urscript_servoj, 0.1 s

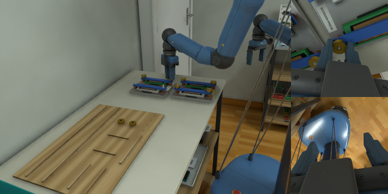R joints 16 -29 137 0 -108 -1, 243 -262 81, 0 0 -100, -26 -97 0, 94. L joints -4 12 94 0 -106 80, 507 186 61, 0 0 -100, 97 -24 0, 28. Torso joints 713. Base. Camera -324 1152 567, 66 -61 -44, -70 -71 -6
servoj([0.2758, -0.5074, 2.3897, 0.0008, -1.8843, -0.0154]) # right
rq_move(0) # right
servoj([-0.0687, 0.2129, 1.6436, 0.0017, -1.8549, 1.3978]) # left
rq_move(180) # left
set_torso([0.713])
set_base([0.000, 0.000, 0.0000])

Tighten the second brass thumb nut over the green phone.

servoj([-0.0693, 0.2118, 1.6437, 0.0023, -1.8552, 0.8926]) # left
rq_move(206) # left
set_base([0.000, 0.000, 0.0001])
